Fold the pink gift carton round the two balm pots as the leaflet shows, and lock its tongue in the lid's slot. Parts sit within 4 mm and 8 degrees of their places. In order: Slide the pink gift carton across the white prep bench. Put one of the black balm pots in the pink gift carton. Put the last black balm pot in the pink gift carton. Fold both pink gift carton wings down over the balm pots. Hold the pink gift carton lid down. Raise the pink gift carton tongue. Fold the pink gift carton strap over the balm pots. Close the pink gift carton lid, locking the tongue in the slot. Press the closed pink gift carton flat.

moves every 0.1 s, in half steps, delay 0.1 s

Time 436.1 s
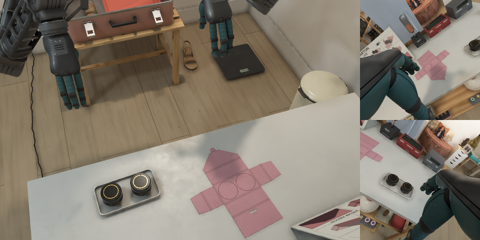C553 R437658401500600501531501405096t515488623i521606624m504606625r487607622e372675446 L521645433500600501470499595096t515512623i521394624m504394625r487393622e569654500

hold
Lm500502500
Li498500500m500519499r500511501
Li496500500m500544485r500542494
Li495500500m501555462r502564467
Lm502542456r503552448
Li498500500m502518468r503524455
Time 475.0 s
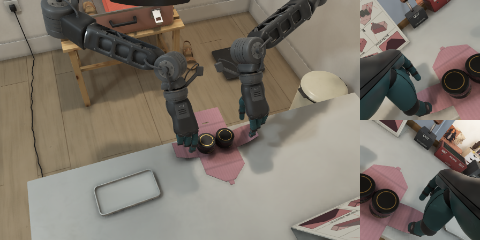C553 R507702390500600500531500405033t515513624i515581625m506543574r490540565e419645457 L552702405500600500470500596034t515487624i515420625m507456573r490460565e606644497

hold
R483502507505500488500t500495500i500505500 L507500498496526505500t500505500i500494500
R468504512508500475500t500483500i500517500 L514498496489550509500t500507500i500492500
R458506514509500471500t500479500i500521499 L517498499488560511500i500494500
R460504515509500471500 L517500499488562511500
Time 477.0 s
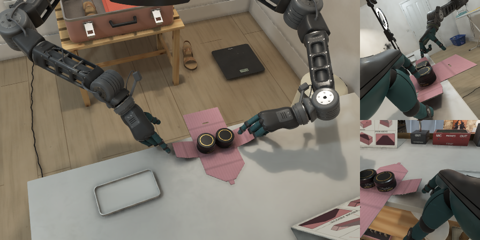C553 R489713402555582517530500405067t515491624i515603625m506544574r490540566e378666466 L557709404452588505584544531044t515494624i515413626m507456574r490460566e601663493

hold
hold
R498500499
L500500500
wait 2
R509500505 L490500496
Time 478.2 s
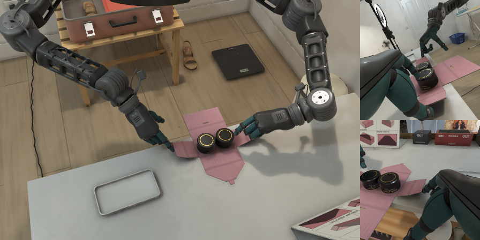C553 R492712403555582517530500405067t515491624i515603625m506544574r490540566e380665465 L553708402454589507585541532045t515494624i515413626m507456574r490460566e600664491

R525462508 L474464488509502492500
R529464509 L469468486510502495500
R535470512 L464472487510502495500
R538474512 L462478485508502494500
R536482510e526486488 L461484484508502494500
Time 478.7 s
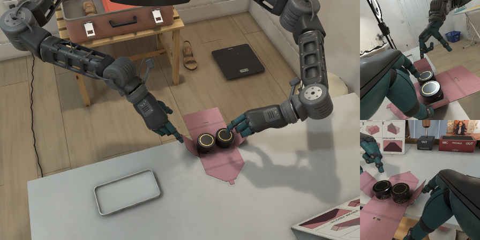C553 R499703406555582517530500405067t515491624i515603625m506544574r490540566e384662463 L545700399460590516588533533045t515494624i515413626m507456574r490460566e596660485

R533488511 L465490485508502494500
R520494507 L478496492
R507498504 L493498496501500498500
hold
Ri501499500
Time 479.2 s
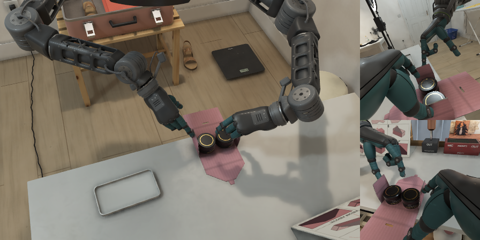C553 R506700407555582517530500405067t515491624i515603625m506544574r490540566e389660461 L538697397464591521590528534045t515494624i515413626m507456574r490460566e591659479

hold
R504500501 L497502500
R514500505 L487502497503500497500
R523500510 L478502492505500497500
R526502510 L474504490505502497500
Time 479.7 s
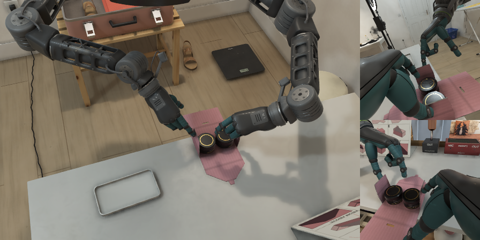C553 R507700408555582517530500405066t515491624i515602625m506544574r490540566e390661460 L537698396465591522590527534045t515494624i515413626m507456574r490460566e590659479

R523506507 L478508492
R519510506 L480510493503500497500
R516514506i500501500 L484514494505500497500
R510516504 L487516494505500497500
R506516502i499500500 L493516496505500497500
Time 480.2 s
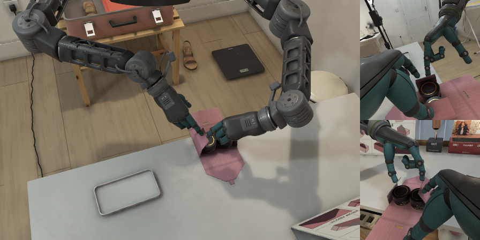C553 R513702410555582517530500405067t515491624i516602625m506544574r490540566e395663460 L532700394468591527591522534045t515495624i515413626m507456574r490460566e584659474

R502514501i500498500 L496516499503500497500e492498493
R499512502i499497500 L497516500504500493500e494490495
L496516499507500483500
Ri499496501 L494518498508500475500
Ri499495502 L493518499508500475500
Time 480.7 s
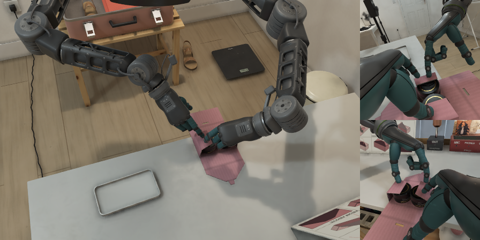C553 R513705410555582517530499405066t515491624i515601624m506544574r490540566e395664460 L531704394477592532593511535044t516494624i515413626m507456574r490460566e580657471

Ri500493502 L496518502507500480500
Ri500496501 L497514503
Ri500503499 L500512503t497501501
R500500500i500507499
Ri500506499 Li499499500
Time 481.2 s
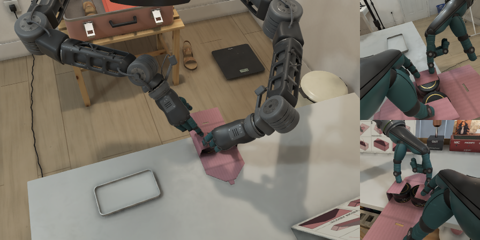C553 R513705410555582517530500405064t515491624i515598626m506544574r490540566e395664460 L530705393487593535594500535044t517494625i516413625m507456574r490460566e578655469

R497496503 L499512504501500498500t497502500
R495488512 Lt498501499i499501500
R492486525495502503500e483482501 L500512506501500498500t499501499m500500499r500500499
R483502549476504506500e468490506 L499512504t499501499i499500500
R475520571459506507500e457520516 Li499498500m499500500r500500501
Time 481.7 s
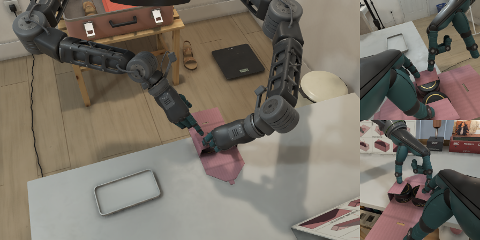C553 R512703413554583513529496404066t515491624i515602625m506544574r490540566e391662460 L530705393488593535594499535046t516495624i515413625m507456574r490460565e578655469

R473534585451508507500e462550522 L499512504t499501500i499497500r500500501
R475534590447508506500e473562524 Lm500500501
R473538591442508508500e483570528 Li499496500
R472546590440508508500e498574530 Li499496500
R479558575447510506500e509574529 Lt499501500
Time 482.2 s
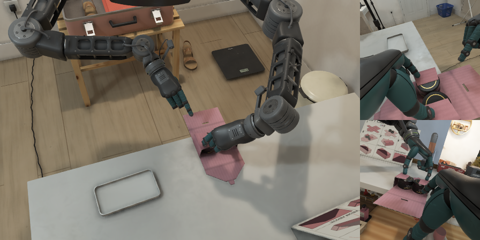C553 R506711432548584473525458413066t515491624i515602625m506544574r490540566e385674466 L530705393487593535594499535047t516496624i516411626m506456574r490460566e578655469

R489576549458510506500e523568525
R498582517468508504500e527556521
R505576491477506501500e528542517 Lt499498500r500500499
R508542473486504501500e524520505 Li500502500m500500499
R513500461492502501500e517496493
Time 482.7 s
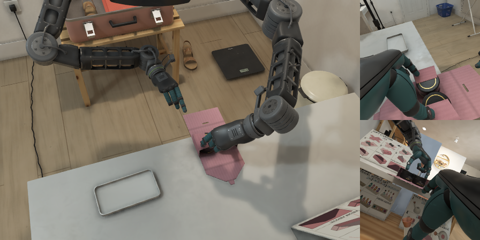C553 R503728440541570441521430432066t515491624i515602625m506544574r490540566e390690472 L530705393488593535594499535050t515497624i515407625m506456574r490460566e577655469

R513458458494500500500e507478483 Lm500500498r500500499
R510426464496500499500e500466479
R510420464496500499500i500501500e500464479
R513432458496500499500e503466481
R517450451i500502499e509472484
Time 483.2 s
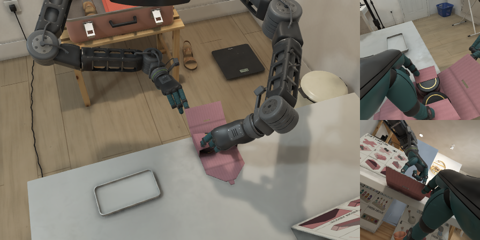C553 R506717429541566437520426436066t515491624i515601625m506544574r490540566e392685468 L530705393488593535594499535049t516496624i516407625m506456572r490460565e577655469

R519462445498500499500i500503499e515478486
R519474442i500504499e516480488
R518484444503500500500i500506498e519480487
R515492449506500502500e518484489
R513498458507500504500i500504499e515488492
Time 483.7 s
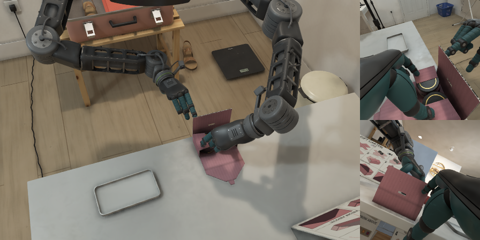C553 R511707415542565437520425436066t515491624i515602625m506544574r490540566e396678464 L530705393488593535594499535049t516496624i516407625m506456572r490460565e577655469

R511502470509500502500e514490493
R508504475507500501500e511488494
R505506483506500502500e505494497
Re503500500
Ri500502499
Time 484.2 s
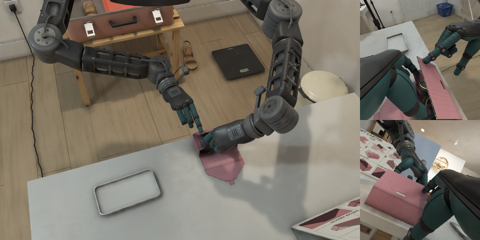C553 R514708406540570441521430432067t515491624i515603625m506544574r490540566e399676462 L530705393488593535594499535049t516496624i516407625m506456572r490460565e577655469

hold
Li499503500
R499502502503500500500i500502499 L503506500503500500500t499499500
R499506502 L504500493506500502500t499501500i499502500m500500501r500500501
R499510502504498501500 L509494481502500504500t499502500i499501500m500500502
R499518504506498502500 L511490470493496499500t499500500i499503500
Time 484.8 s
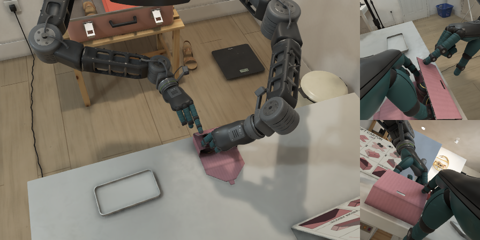C553 R513708406540571442522431431066t515491624i515602625m506544574r490540566e399676462 L530705393487592537594499535048t516496624i516409625m506456572r490460565e576655468

R498520506507500504500 L512490465487488494500t500488500i500513500r500500501
R498522509509500502500 L512492465483480493500t500488500i500513500
R499518507510500504500 L512494465481472491500t500489500i500513500
R499516504510500504500e504492495 L512496465482468490500t500490500i500512500
R500516500509500502500i499500500 L511500467489460485500t500491500i500511500
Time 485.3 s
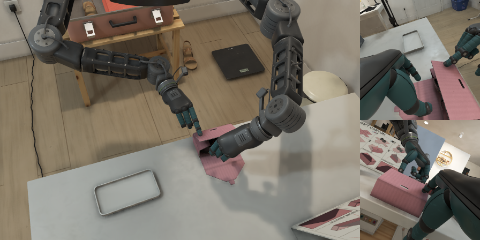C553 R513712408539575446523435427067t515491624i515604624m506544574r490540566e399677463 L533703383487596524588500548032t515486624i515422625m506456574r490460566e577653468

R500518500 L509504471498450485500t500491500i500505500e522474511
R499520502i499498500 L508504475503442484500t500501500
R500522500 L508504478506440484500t500501500i500502500m500500499r500500499
R500518500i499495501 L508506478506440484500t500497500i500502500m499500500r501500500
Ri500493502 L507504477505440486500t500497500i500501500r500500499
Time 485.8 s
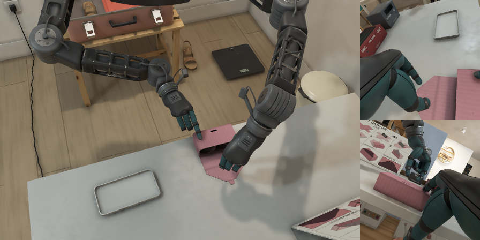C553 R513716408539576448524438426069t515491624i515607623m506544574r490540566e399677463 L536704375492598518556490582020t515479625i515431625m506456574r490460566e581647471

Ri500492502 L507506477506438484500i500501500m500500499e475464486
Ri500491502 L507506477506438484500t500498500i500502500m501500500
Ri499491502 L507506477505442486500
Ri499491502 L506512481505444488500m500500501
Ri499491502 L502522486504450490500i500499500r500500501
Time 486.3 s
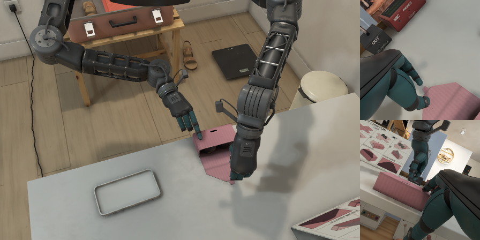C553 R513716407539576447523437426068t515491624i515606623m506544574r490540566e399677463 L539706368496598520497480598014t515475625i515434625m507456573r490460565e572640466

Ri499491502 L499532492501458496500
Ri499491502 L497528497501472498500
Ri499491502 L499514502500488500500
hold
Ri499491502 L502502501500500500500
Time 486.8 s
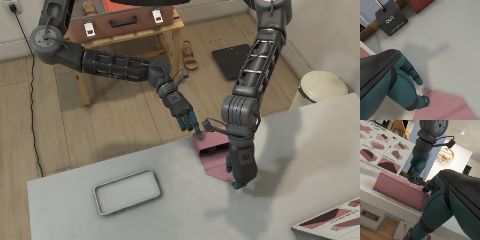C553 R513716407539576447524437426068t515491624i515606623m506544574r490540566e399677463 L539711366494598520471479593015t515474625i515433625m506456574r490460566e568641464

Ri499491502 L499502502
Ri499491502
Ri499490502
hold
L497502503
hold
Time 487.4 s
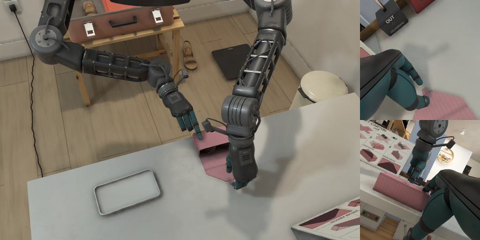C553 R513715407539576447524437426068t515491624i515606624m506544574r490540566e399677463 L539711366494598520471479593015t515474625i515433625m506456574r490460566e567641464

hold
L500502503
R497518503 L502510507
R497522503 L503518508
L502518510
R499522504 L499512510
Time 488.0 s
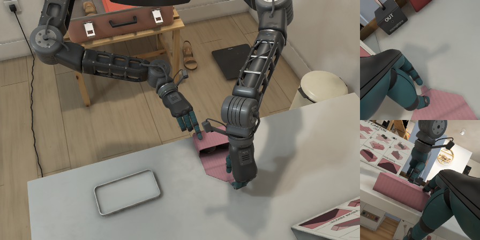C553 R513716407539575447523436427068t515491624i515606623m506544574r490540566e399678463 L539713367494598520471479593015t515474625i515433625m506456574r490460566e569642464

L496506510
L495504512e506490505
R497520503i500489503 L495504514
L495504514
L497504513
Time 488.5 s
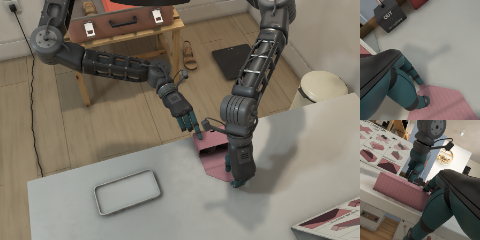C553 R513716407539575447523436427068t515491624i515606623m506544574r490540566e399678463 L538714369494598519471480594016t515474625i515430626m506456574r490460566e571640465

Ri499489503 Li500504500
L499506507i500506499
Ri499488503 Li500508499
Ri499488503
Ri499488503 L499500507i501509498
Ri499488503 L498496509i501510498
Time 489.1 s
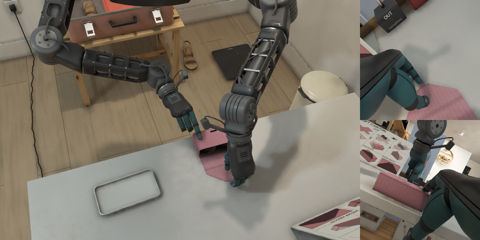C553 R513716407539575447523436427068t515491624i515606623m506544574r490540566e399678463 L538714370494598519471480594017t515474625i514428626m506456574r490460566e571640465

L496492510
L495492514i501511498
Ri499488503 L494496516i501512498
L494500516
Ri499488503 L496500510i502510498
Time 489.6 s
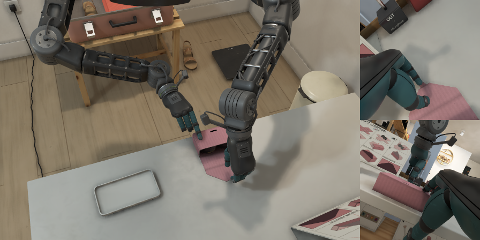C553 R513716407540575447523436427068t515491624i515606624m506544574r490540566e399678463 L538711371494598519471480594013t515474625i515435625m506456574r490460566e572638466

L500494497i500501500
Ri499487503 L506492484i500497501
L507500480i499495501
L505512483
L503520487i500496501
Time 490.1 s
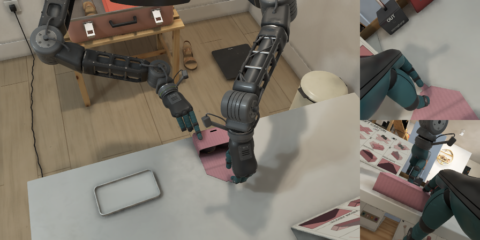C553 R513716407539575447523436427068t515491624i515606623m506544574r490540566e399678463 L539711368494598520471479593012t515474625i515437625m506456574r490460566e570640465

L501518496i500496501
L498514506
L497506516i499498500
L493500523
L492496527
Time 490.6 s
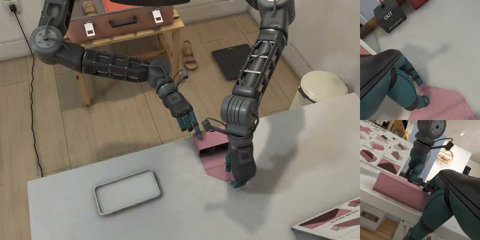C553 R513716407539575447523436427068t515491624i515606623m506544574r490540566e399678463 L538713370494598520471479593015t515474625i515432626m506456574r490460566e571640465

Ri500487503 L493496526e515480510
L493500520e511484509
L494502516i500502499
Ri499487503 L497508513
Ri499487503 L498510509i500503499
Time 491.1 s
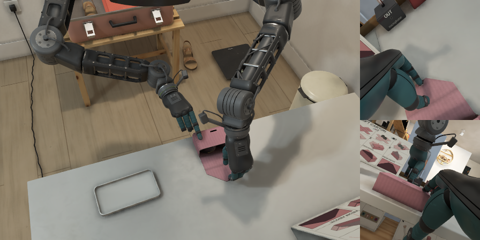C553 R513716407539575447523436427068t515491624i515605624m506544574r490540566e399678463 L537713374494598519471480593015t515474625i515432625m506456574r490460566e574638467

L500508503
L500502497
L502496489
L507494480498500499500
L508502475486500495500i500499501
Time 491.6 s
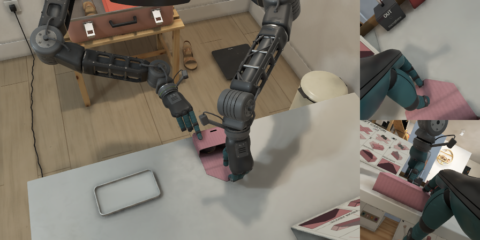C553 R513716407539575447523436427068t515491624i515606624m506544574r490540566e399678463 L537713372494598520471479593014t515474625i515434625m506456574r490460566e573638467

L507514477474500490500
Ri499487503 L505512488480500493500
hold
hold
L499502502
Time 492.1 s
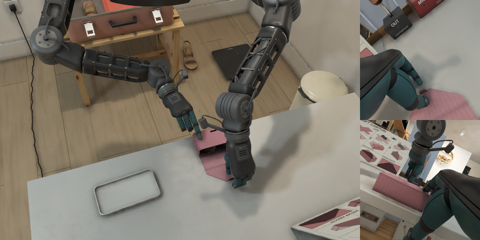C553 R513716407539575447523436427068t515491624i515605624m506544574r490540566e399678463 L539714367498600507470493595014t515474625i515433626m506456574r490460566e573639467

hold
hold
Lt500494500i501506500
hold
Li500506500
Lt500495500i500506500
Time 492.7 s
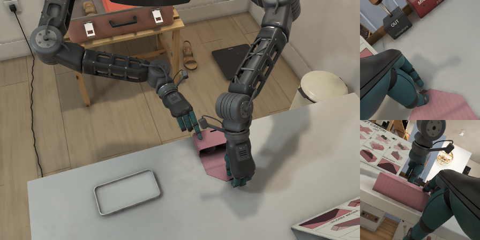C553 R513716407539575447523436427068t515491624i515605624m506544574r490540566e399678463 L539714367498600507470493595007t515469625i516438626m506456574r490460566e573639466

Ri499486503 Lt499495500i500506500
Lt500495500i501507500
Lt500495500i501507500
Lt500495500i501506499
L499500504t500495500
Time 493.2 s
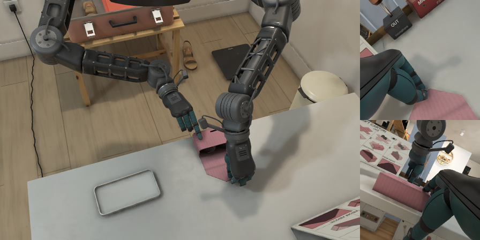C553 R513716407539575447523436427068t515491624i515605624m506544574r490540566e399678463 L539714367498600507470493595000t515462625i517447626m506456574r490460566e573639466

L500492506493500499500t500498499i500503499
L499484510486498495500t501492497i501507498m500500499r500500499
L498476514480498493500t501486495i502512496m500500497r500500497e519472514
L495472517475500492500t501483494i503515494e523466520
Ri499487503 L494468522473500492500t501484494m500500497r500500497e527476521
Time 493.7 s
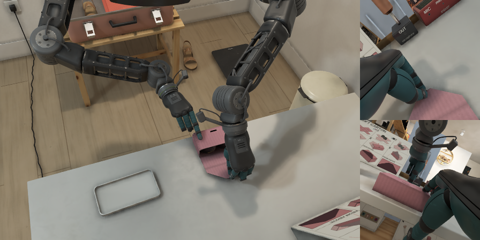C553 R513716407539575447523436427068t515491624i515605624m506544574r490540566e399678463 L539710368502600495469506595000t516461625i517449625m506456572r490460564e576636469

Ri499487503 L493468526471500491500m500500497r500500497e527482521
L488468529470500489500t499486494i498516493m500500497
L486470531470500489500m500500497r500500497e528504519
L487474533471500491500e530518518
L491478535471500491500t502486495i503515494m500500497r500499497e524514515
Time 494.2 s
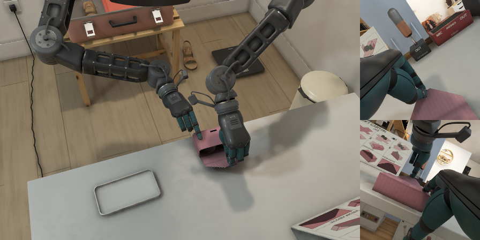C553 R513716407540575447523436427068t515491624i515605624m506544574r490540566e399678463 L537701374511594467471535589000t515461624i517449626m506456568r490460560e583631474

L489482533474500490500
L491488529480500493500t501490497i501511496r500500499
L491496519488500495500t498497499i496504498m500500501r500501501
Ri500487503 Lt498501500i496499500m500500502
Ri500487503 Lt498504500i498497500
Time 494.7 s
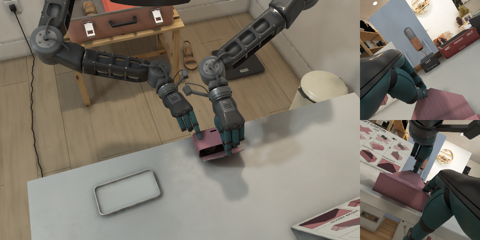C553 R513716407539575447523436427068t515491624i515605624m506544574r490540566e399678463 L535696379517585450474552581000t516461624i517447626m506456566r490460559e587634477

Lt500505500i499494500r500500501
Lt500508500i498490499m500500504r500500504
L499500502t500503500i499493499m500500505r500500505
Lm500500502r500500505
L501502498506500502500t500505500i499494500m500500502
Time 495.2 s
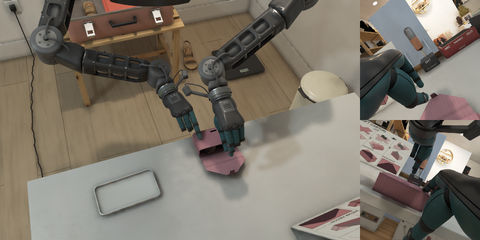C553 R513716407539575447523436427068t515491624i515605624m506544574r490540566e399678463 L536696379517585451474552581005t515468624i516439625m506456571r490460563e587634477

L505508488525500508500t500515500i499485500m500500502r500500502
L508514478545500515500
L508516473554500518500m500500502r500500501e476484485
L511518472554500518500i500497500e466490475
Ri499488503 L508522473554500518500e458500472
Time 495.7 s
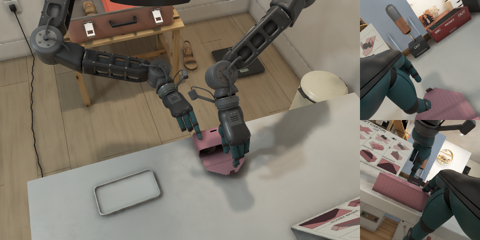C553 R513716407539575447523436427068t515491624i515605624m506544574r490540566e399678463 L537700375507598481470521593027t515482624i515424625m506456573r490460566e585632475

L507532477551502518500
L502546489539502516500
L500552500526500510500
L498536506513500503500
hold
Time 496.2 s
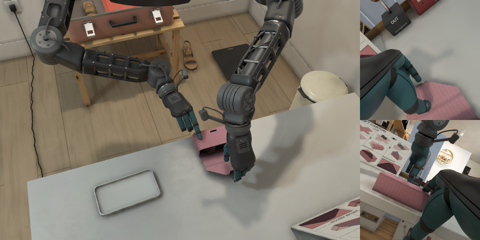C553 R513716407539575447523436427068t515491624i515605624m506544574r490540566e399678463 L538710372495598517470483594027t515483624i515424625m506456574r490460566e574638467

hold
hold
R496522507 L497500513
R496522510 L492494527
R497522513 L488470538
R495522514 L487446542e524464521
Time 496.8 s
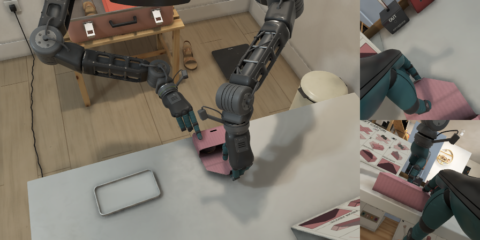C553 R513716407539575447523436427068t515491624i515605624m506544574r490540566e399678463 L537709374495599516470483594027t515483624i515424625m506456574r490460566e576637468

L482438551e527460527
L479448561502500501500e529466528
L476462572e532468533
L473474580
L475492577
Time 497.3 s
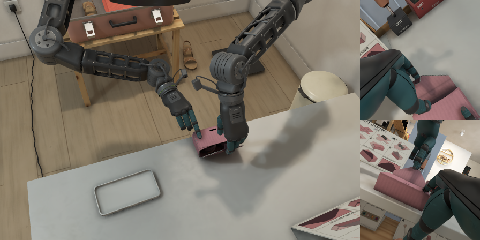C553 R513716408539575447523436427068t515491624i515606623m506544574r490540566e399678463 L532696388495599516470483594028t515483624i515423625m506456574r490460566e584628476

Ri499487503 L477506565
L482514551i500502500
L487518539
Ri499487503 L492520527i501504500
L494518519i501505500
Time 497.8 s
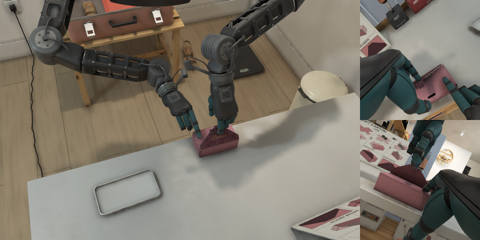C553 R513716409539575447523436427068t515491624i515606623m506544574r490540566e399678463 L528696403495599516470483594029t515483624i515421625m506456574r490460566e589626481

Li501506500
Ri499486503
Li500505500
Ri499486503
Li500504500
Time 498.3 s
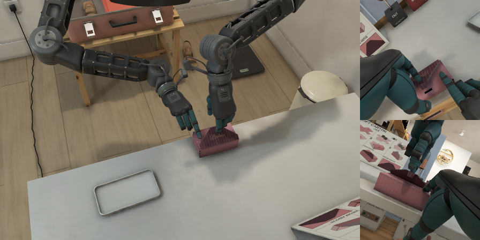C553 R513716409539575447523436427068t515491624i515606624m506544574r490540566e399678463 L527698405495599516470483594028t515483624i515424626m506456574r490460566e590627481

Ri499486503 L496510507
Ri499486503 L496516510
L496518510
L498516509
L498512506i500502499
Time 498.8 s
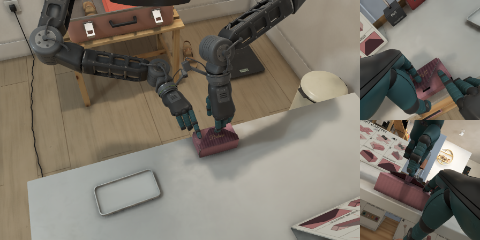C553 R513716409539575447523436427068t515491624i515606623m506544574r490540566e399678463 L527700406495599516470483594027t515483624i515425626m506456574r490460566e590628481

R498522506 L499508504i500501499
R500522497
R502522491i500486503 L499504504i500499500
R501522493
Ri500486503 L500504503
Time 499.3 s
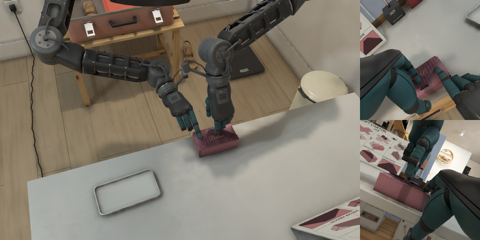C553 R513716408540575447523436427068t515491624i515605624m506544574r490540566e399678463 L526701407495598516470483594027t515483624i515425625m506456574r490460566e590628481

L500506503i500499500e497492500
L500508503e496494499
L499510502
L499510502i500498501
L500508503
